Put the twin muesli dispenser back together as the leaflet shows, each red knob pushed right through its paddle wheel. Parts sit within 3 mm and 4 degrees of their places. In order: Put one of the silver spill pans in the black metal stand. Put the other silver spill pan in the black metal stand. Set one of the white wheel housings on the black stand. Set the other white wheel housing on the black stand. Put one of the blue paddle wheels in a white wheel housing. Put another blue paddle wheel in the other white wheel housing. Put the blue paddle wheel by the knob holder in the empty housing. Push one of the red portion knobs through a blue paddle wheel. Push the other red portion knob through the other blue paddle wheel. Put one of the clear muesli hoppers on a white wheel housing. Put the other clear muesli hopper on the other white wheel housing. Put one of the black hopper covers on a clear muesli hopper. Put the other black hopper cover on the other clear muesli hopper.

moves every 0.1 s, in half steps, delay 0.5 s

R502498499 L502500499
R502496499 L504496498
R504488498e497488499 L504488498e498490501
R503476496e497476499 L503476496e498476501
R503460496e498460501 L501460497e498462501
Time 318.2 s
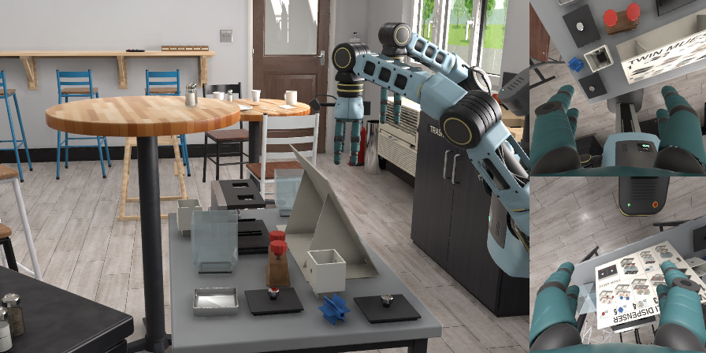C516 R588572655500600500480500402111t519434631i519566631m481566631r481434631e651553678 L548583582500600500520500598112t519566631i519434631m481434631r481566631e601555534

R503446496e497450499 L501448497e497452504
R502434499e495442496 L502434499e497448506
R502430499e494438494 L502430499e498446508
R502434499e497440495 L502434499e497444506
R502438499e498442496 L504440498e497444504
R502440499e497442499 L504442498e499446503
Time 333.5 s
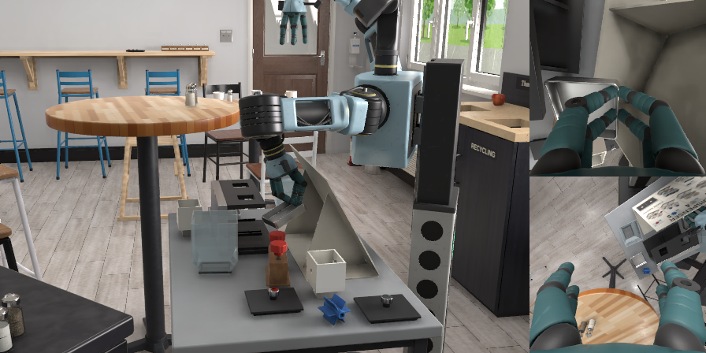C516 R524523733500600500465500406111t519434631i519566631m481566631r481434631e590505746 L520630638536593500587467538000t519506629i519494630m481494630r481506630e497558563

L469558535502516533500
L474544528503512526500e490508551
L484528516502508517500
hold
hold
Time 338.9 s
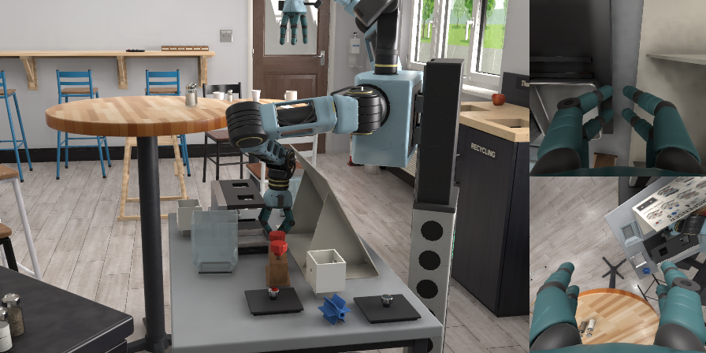C516 R524523733500600500465500406111t519434631i519566631m481566631r481434631e590505746 L508657651494600499599506516012t519514631i519486630m481487631r481514631e489567588

hold
hold
L514490501502500492500t500501500i500496501m500495501r500501500
L527478503503500485500
L534452504505500479500
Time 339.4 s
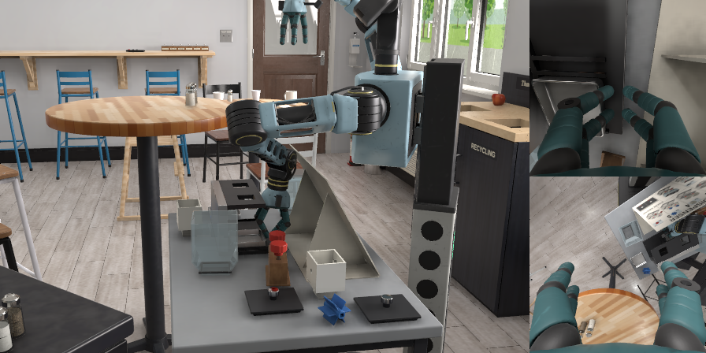C516 R524523733500600500465500406111t519434631i519566631m481566631r481434631e590505746 L504657650486599497598514516011t519514631i519487630m481488630r481514631e489567589

L534428504505500479500i500499500m500499500
Re498500501 L528404505502500483500m500501500e502452478
L519390510500500488500i500501500e502442483
L504384528500500491500
L490386549500500491500
L471396580500500491500
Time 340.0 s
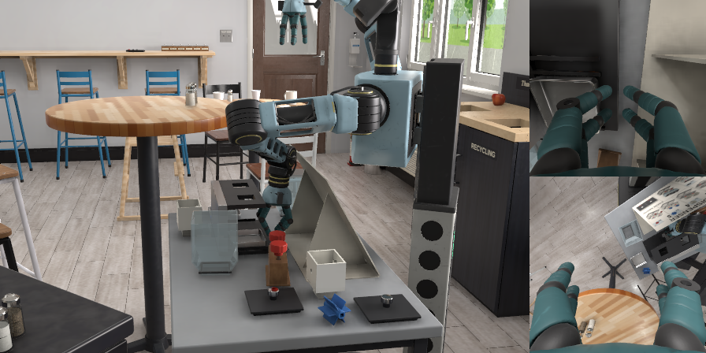C516 R524523733500600500465500406111t519434631i519566631m481566631r481434631e590505746 L507654651492600498598508516015t519515631i519484631m481484631r481515631e489566587

L454406608
L442422630
L433440644499500498500
L430460651498500501500
L429478653500500504500
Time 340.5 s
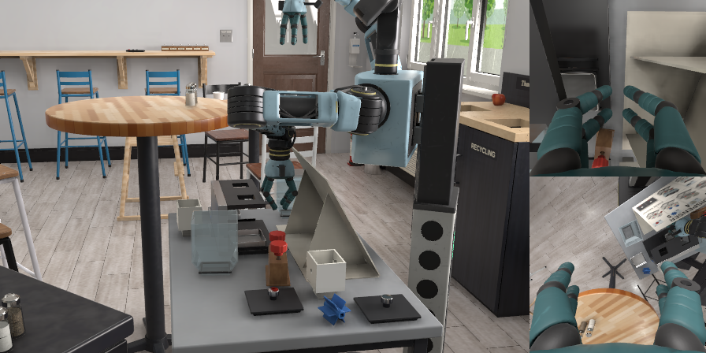C516 R524523733500600500465500406111t519434631i519566631m481566631r481434631e590505746 L509632656501600500599499516014t519515631i519485631m481485631r481515631e489554587

L431502643501500506500
L434526628
L438560603504498507500
L443590579
L451618552504496507500
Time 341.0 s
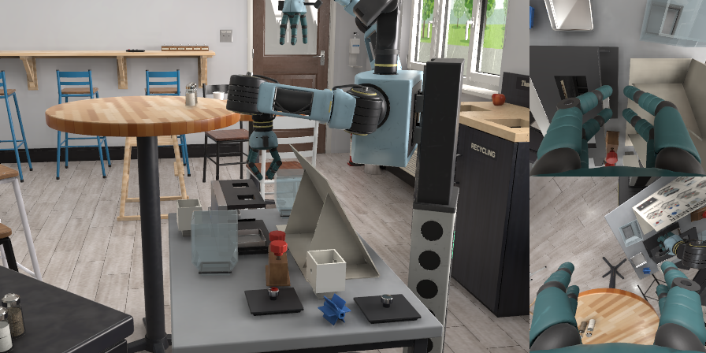C516 R524523733500600500465500406111t519434631i519566631m481566631r481434631e590505746 L497619682504600498599497516014t519515631i519485631m481485631r481515631e490552611

L461634533
L474628515505498504500
L485606506
L493570499
hold
